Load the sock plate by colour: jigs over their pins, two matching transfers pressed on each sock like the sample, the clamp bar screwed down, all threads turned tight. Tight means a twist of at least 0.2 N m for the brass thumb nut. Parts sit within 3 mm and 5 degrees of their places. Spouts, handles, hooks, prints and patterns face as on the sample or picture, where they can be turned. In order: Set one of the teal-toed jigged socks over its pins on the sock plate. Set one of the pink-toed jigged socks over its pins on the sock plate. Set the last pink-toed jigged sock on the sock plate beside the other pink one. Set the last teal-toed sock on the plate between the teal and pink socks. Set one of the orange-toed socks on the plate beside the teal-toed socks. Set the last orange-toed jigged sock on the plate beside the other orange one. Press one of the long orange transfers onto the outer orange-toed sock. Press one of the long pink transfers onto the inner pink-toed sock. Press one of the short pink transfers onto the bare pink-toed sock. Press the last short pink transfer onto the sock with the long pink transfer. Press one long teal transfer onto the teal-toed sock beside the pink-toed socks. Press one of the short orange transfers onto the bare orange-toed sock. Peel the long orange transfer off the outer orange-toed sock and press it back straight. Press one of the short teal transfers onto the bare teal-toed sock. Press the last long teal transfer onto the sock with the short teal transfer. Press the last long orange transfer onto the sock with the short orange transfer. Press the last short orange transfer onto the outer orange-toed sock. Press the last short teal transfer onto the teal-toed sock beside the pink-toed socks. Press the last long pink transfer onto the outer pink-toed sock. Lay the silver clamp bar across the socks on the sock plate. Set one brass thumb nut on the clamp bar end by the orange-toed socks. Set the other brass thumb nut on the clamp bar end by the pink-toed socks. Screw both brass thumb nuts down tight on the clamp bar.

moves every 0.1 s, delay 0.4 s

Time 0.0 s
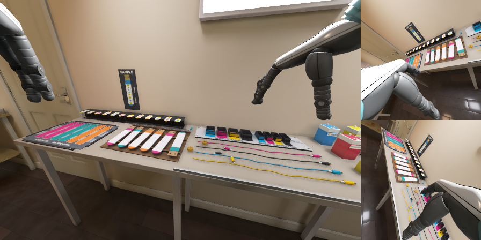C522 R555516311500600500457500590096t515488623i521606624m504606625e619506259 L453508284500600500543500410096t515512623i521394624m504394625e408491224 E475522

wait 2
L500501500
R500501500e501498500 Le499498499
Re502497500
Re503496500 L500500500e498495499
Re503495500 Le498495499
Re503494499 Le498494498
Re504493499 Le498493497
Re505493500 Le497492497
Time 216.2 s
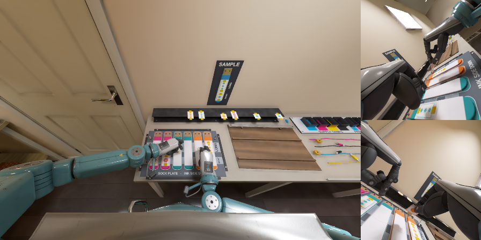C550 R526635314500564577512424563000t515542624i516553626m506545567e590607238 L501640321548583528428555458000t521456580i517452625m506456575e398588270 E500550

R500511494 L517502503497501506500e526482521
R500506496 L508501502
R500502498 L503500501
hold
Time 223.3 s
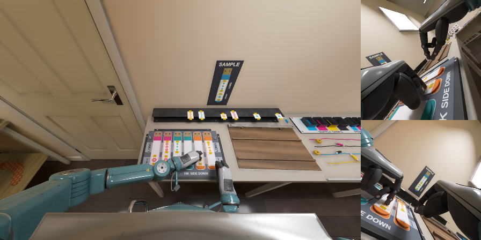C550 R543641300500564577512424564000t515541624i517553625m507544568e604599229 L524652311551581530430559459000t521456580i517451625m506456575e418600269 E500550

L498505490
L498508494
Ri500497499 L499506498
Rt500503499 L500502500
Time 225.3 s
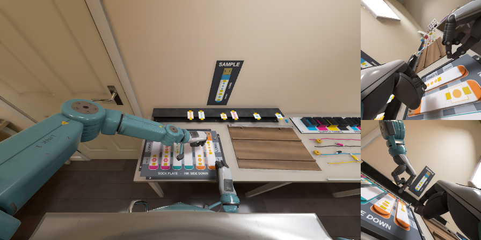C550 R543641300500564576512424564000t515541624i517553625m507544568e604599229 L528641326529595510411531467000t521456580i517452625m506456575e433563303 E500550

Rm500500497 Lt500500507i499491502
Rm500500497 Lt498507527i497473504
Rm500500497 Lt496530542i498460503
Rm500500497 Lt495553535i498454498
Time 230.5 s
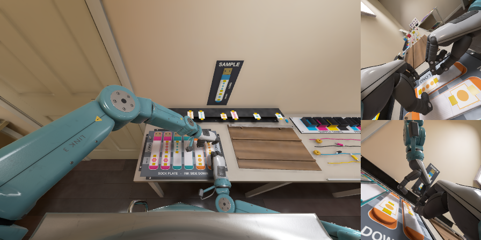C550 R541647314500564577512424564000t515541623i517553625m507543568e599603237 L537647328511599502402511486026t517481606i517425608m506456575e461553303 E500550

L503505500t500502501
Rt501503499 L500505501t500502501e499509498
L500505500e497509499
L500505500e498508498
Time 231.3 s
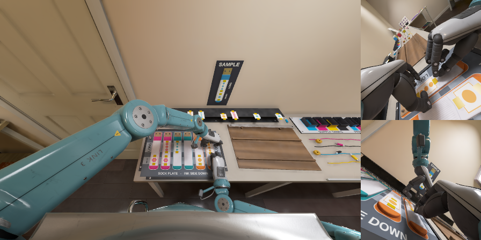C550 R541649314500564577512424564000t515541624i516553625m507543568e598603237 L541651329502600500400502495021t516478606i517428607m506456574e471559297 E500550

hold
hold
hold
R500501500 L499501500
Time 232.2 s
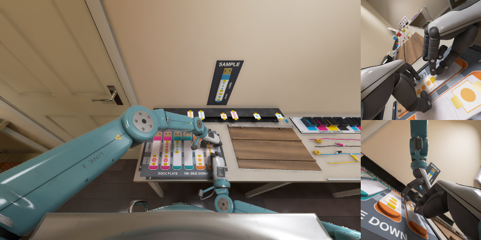C550 R541649314500564576512424564000t515541624i516553625m507543568e598603237 L541654329502600500400502495021t516478606i517428607m506456574e470563296 E500550

Ri501497499
R500503500t500502499i501495498
Ri501495498m500501499
Rt500499500i500496499
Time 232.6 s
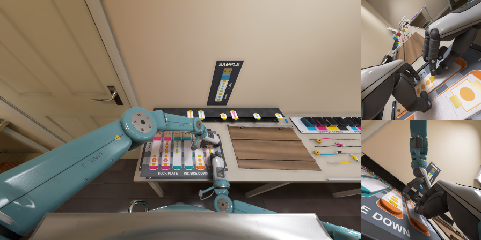C550 R541650314500564577512424564000t515542624i516553626m507543568e597604237 L541654329502600500400502495021t516478606i517428607m506456574e469565296 E500550

hold
Ri501496499
Rm500500501
Ri501497499
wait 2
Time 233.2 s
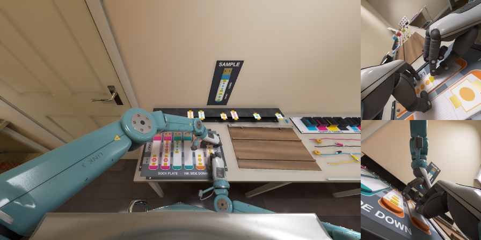C550 R541651314500564577512424564000t515543623i517554626m507544568e597604237 L541654329502600500400502495021t516478606i517428607m506456574e469565296 E500550

hold
Rt500498500
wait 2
Rt500499500i501496499m500500499
L500501500
L500502500
Ri500496498m500500499 L500502500
L500502500e498507498
L500502500e498507498
Le498506499
R500502500i501497499 L500503500
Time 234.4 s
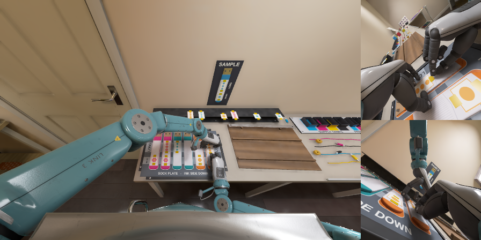C550 R541651314500564577512424564000t515543622i517554626m507544567e597604237 L541655329502600500400502495021t516478606i517428607m506456574e470566296 E500550

Rt500499500
R500500500 L500500500i499501501
hold
hold
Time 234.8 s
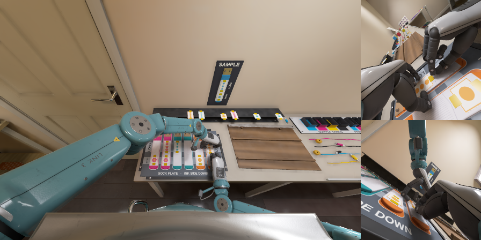C550 R541651315500564577512424564000t515543622i517554625m507544567e597604237 L541655329502600500400502495021t516478606i517428607m506456574e469568295 E500550

hold
hold
Lt501500500
Rt500499500i500498499 Li500504500
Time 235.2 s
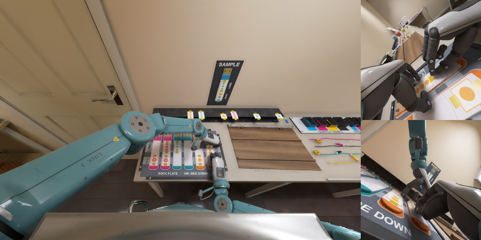C550 R541651315500564577512424564000t515542622i517554625m507544567e597604237 L541655329502600500400502495020t516478606i517429608m506456574e468568295 E500550

R500501500t501503499i501494498 Li500505500
Rt501507497i502489496m500500499 L499501500i501505500
Ri502490497m500500497 Lt500498500i500501500
R500501501t499498501i499499500 Lt500495499i501503498m500500498
Rt499497501i498500500m500500499 Lm500500497
Rm500500502 Li501504499
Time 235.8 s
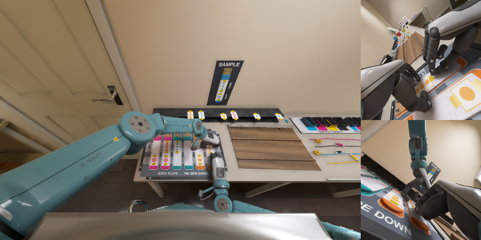C550 R541651314500564576512424564000t516543622i518553625m507544567e597604237 L541655329502600501400502495019t517478606i517432608m506456574e468568295 E500550

R500502500t500500499i500496498m500500503 Lt500496499i500503500m500500497
R501503500t501505498i502491497m500500502 Lt500496499i500503500m501500497
Rt501506497i502490496m500500499 Lt500495499i500503499m501500497e499505498
Rm500500497 Lt500494499i500504499m500500497
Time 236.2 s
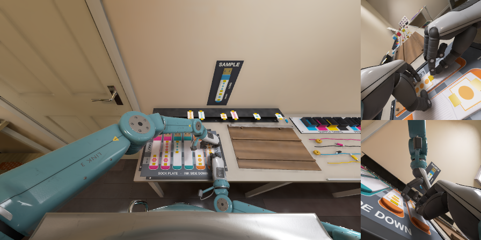C550 R541651315500564577512424564000t515543622i517554626m507544565e597604237 L541655329502600501400502495015t517475606i518434606m506456572e468568295 E500550

Rt501498500i500497499 Lt501493498i501504499m500500497
Rt500495501i499501500 Lt501493498i501504499m500500497
R500500500m500500501 L501500500t501492498i501504499m500500497
Rm500500503 Lt500492498
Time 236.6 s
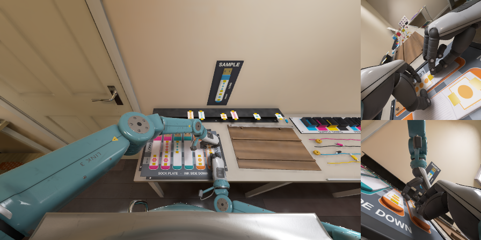C550 R541652315500564577512424564000t515544620i518553625m507544565e597604237 L540656329502600501400502495011t517473606i518438606m507456568e468569295 E500550

Ri500499500 Lt500492498i500503500m500499498
Rm500500502 Lt500492498i500503500m500499498
Rt501497502m500500502 Li500503500
Rt501501501i501494498 L502500500t499504502i498491503m500501508
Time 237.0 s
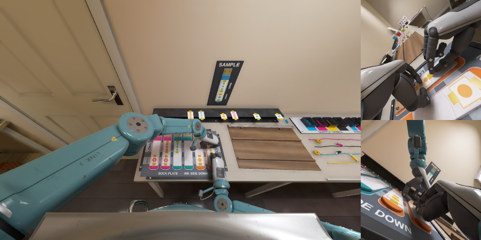C550 R541651315500564577512424564000t514543620i517555625m507544564e597604237 L540656329502600501400502495006t518470606i519442605m506456565e467569295 E500550

Rt502506499i502489496m500500499 Lt499504501i498491502
Rm500500497 Lt499505501i498492502
Rt501502499i500494497 Li500497501
Rt500495501i499501500m500500497 Lt499508501i499492501m500500502
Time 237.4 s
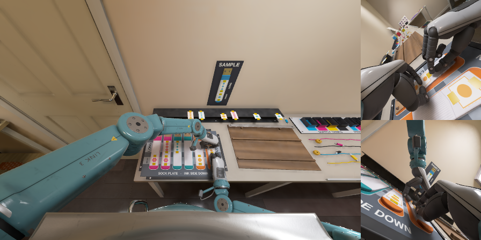C550 R541651314500564577512424564000t514543621i518554626m507544568e597604237 L540656329502600501400502495002t518467606i519444606m506456564e467569295 E500550

Rm500500499 L500500500t499511500i499489501m500500502
Rm500500501 Lt499511499i498489500m500500503
Rt501500500i500495498m500500503 Lt500503499i499492500
Rt501505498i501490496m500500502 Lt500498500
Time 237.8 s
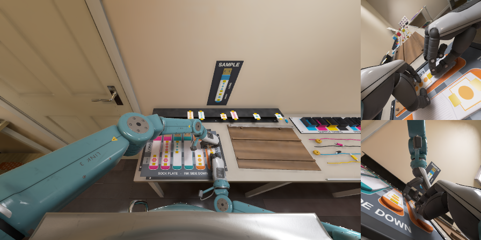C550 R541651314500564577512424564000t515544621i518554625m507544565e597604237 L541656329502600501400502495012t517473607i518435607m506456572e467569295 E500550

Ri501490496m500500499
Rt501503499i501493498m500500497 Lt500497500i499500500
Rt500495502i499501501 Li500501501
Rm500501500 Li500502501
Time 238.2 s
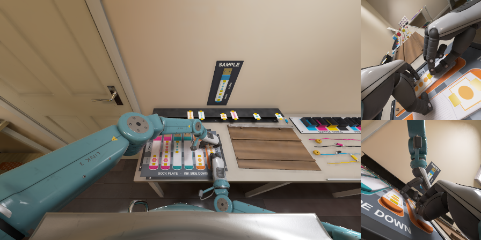C550 R541651314500564577512424564000t515543620i518554625m507544566e597604237 L540655329502600500400502495025t516481606i516425607m506457574e467569295 E500550

Rm500500502 Li500503500
Rt501500500i501495498m500500503 Li500504500
Rt501504498i502490496m500500501
Rt501505498i502490496m500500499 Li500504499
Rt501502499i501494498m500500497
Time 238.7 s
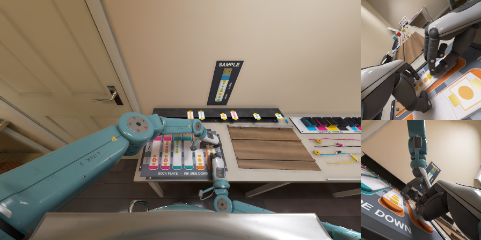C550 R541651314500564577512424564000t514543621i517555626m507545564e597604237 L541655329502600500400502495022t516478606i516425608m506456574e467569295 E500550

Rt500495502i499502501m500500497 L499500500i501505499
Rm499500500 L499499500
Rm500500502 L499498500e497501501
Rt499499500i500495498m500499504 L500498501500499501500i501505499e497502500
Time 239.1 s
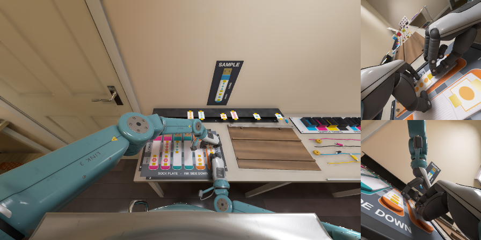C550 R541651314500564576512424564000t515544620i519552625m507545565e597604237 L541655329502600500400502495021t516477606i516426608m506456574e467569295 E500550

Rt500504498i501490496m500500502 L502498501i500501500
Rt500505498i501490496m500500499 L504499500500498500500i499498500
R501501500t500502499i501494497m500500497 L505500500500497500500
Rt499495502i499502501m500500497 L505500501500497501500i500498500
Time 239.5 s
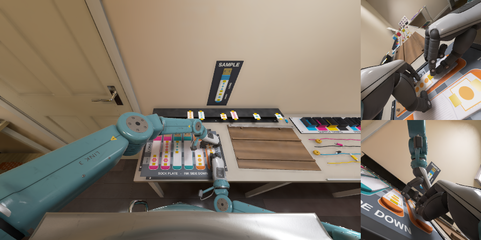C550 R541651314500564577512424564000t516543621i518555626m506544565e597604237 L540655329502600500400502495019t516477606i517430607m506456574e467569295 E500550

Rm500501500 L504500501
Rm500500502 L503500501500498500500e502503497
Rt500499500i501495498m500500503 Le500503498
Rt500504498i501490496m500500501 L500500500
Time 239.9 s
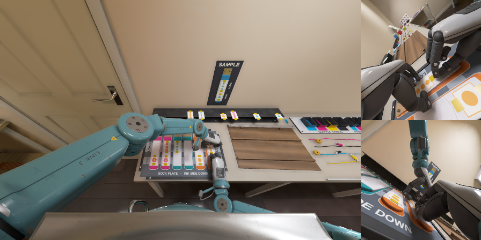C550 R541651314500564576512424564000t515544620i519552625m506544564e597604237 L542655329501600500400501491020t516477606i517429607m506456574e467569295 E500550

Rt500505498i501490496m500500499
Rt500502500i501494498m500500497
Rt499495502i499502501m500500497
Rt499494502m500501500
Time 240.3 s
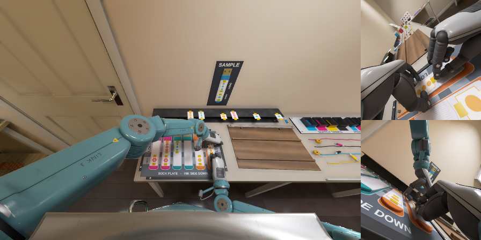C550 R541652314500564577512424564000t515543620i519553625m506544566e597604237 L543655329501600500401501489020t516477606i517429607m506456574e469570294 E500550

Rm500500502
Rt500499500i501496498m500499504
Rt501504499i502490496m500499502 L499500500
Rt501505498i502490496m500500499 L498500500e495504501
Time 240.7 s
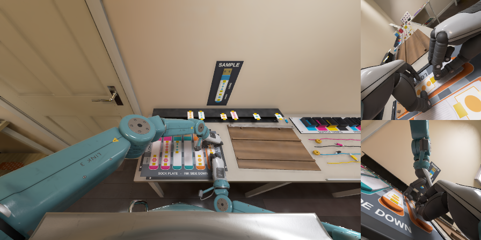C550 R541652314500564577512424564000t515544620i519554626m506544563e597604237 L543655329501600500401501489020t516477606i517429607m506456574e469570294 E500550

Rt500502500i500494498m500500497 L497501500e493506501
Rt499494502i498502501 L498502500499501500500
Rm500501500 L499501500
Rm500500502 L500502500
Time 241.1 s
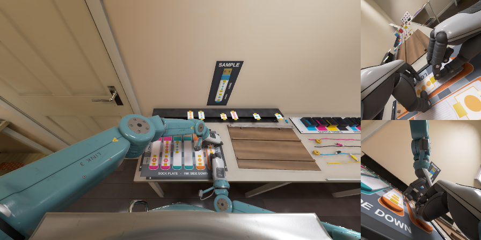C550 R541652314500564576512424564000t515544620i520552625m506544566e597604237 L543655329501600500401501489020t516477606i517429607m506456574e469570294 E500550

Rt500499500i501496498m500500503 L500503500
Rt500504498i502491496m500500501
Ri501490496m500500499 L500501500
Rt500502500i500494498m500500497 Le498504499
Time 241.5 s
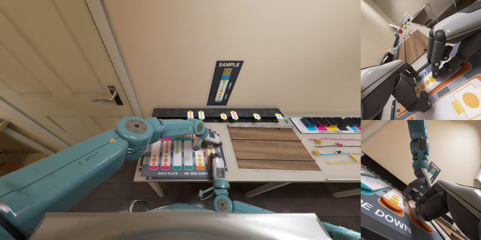C550 R541651314500564577512424564000t515543620i518555626m506544564e597604237 L542655329501600500400501490020t516477606i517429607m506456574e467572294 E500550

Rt499494502i498502501m500500497
Rm500501500 Lt501501501
Rm500500502
Rt500499500i501496498m500500504 Li499499501
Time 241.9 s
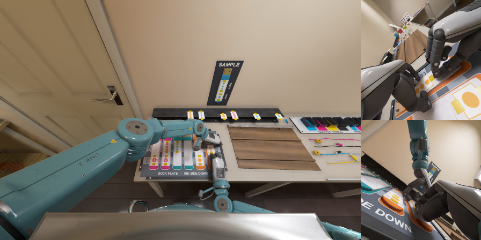C550 R541652314500564576512424564000t515544620i520552625m506544565e597604237 L542656329501600500400501490020t516477606i517429607m506456574e468572293 E500550

Rt501504499i502491496m500500501 L500502500
Rt501505498i502491496m500500499
Rt500502499i500495498m500500497
Rt499494502i498502501m500500497 L500503499t500498501i500502501
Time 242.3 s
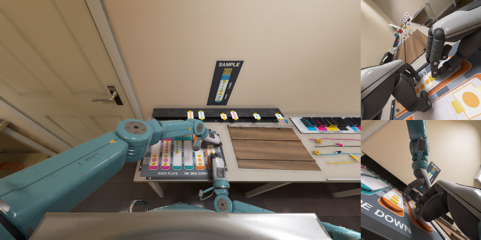C550 R541651314500564577512424564000t515543620i518555626m506544565e597604237 L542655329501600500400501490020t517477606i517429607m506456574e467573293 E500550

Ri498503501m500500499 Lt500499500i500501500m500500499e499506497
Rm500500502 Lt500498500i500502500m500500497
Rt500499501i501496499m500500504 L499504500t500498499i500502499
Rt501504499i502491497m500500502 Lm500500497
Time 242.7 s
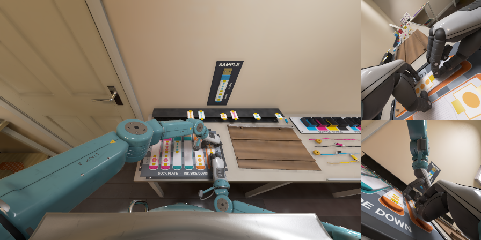C550 R541652314500564576512424564000t515544619i520552625m506544564e597604237 L542655329501600500400501490020t517478606i517429607m506456574e467573293 E500550

Rt501505498i502490496m500500499 Lm500500497
Rm500500497 Lt500499501m500500497
Rt500497501i499499500
Rt499494502i497503501 Li500501501
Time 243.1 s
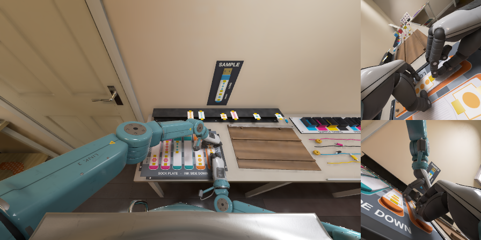C550 R541651314500564577512424564000t515543620i519553625m506544566e597604237 L542656329501600500401501490017t517475605i517431606m506456571e467574292 E500550

Ri498503501m500500501
Rt500496501i499500500m500500503
Rt500501499i501493497 Lt501499500
Rt501505498i502490496m500500501
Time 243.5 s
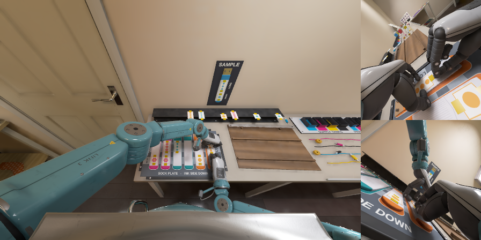C550 R541651314500564577512424564000t515544620i520553625m506544564e597604237 L542656329501600500401501490016t516474605i517431606m506456569e467574292 E500550

Rm500500498
Rt500498501i499499500m500500497
Rt500494502i498503501
Rt499494502m500500501
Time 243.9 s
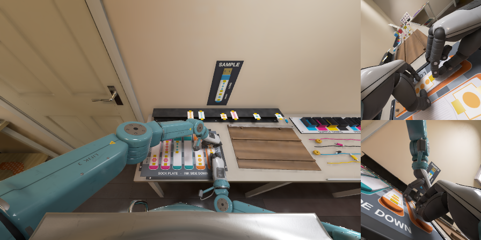C550 R541651314500564577512424564000t515543619i519552625m506544566e597604237 L542656329501600500401501490015t517474605i517432607m506456569e467574292 E500550

Rt500496502i500499500m500500503
Rt500502500i501493498
Rt500505498i501490496m500501500
Rt501505498m500500498
